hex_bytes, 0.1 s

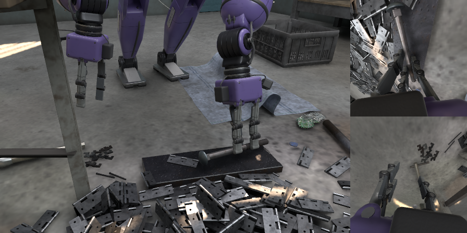R -242 309 699, -17 98 -8, -6 -9 -99, 60. L 171 396 600, 11 93 -34, -44 35 83, 15. Camera 452, 0 47 88, 100 0 0

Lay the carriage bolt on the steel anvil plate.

8008008008008008008767FC80E827800800800F0D
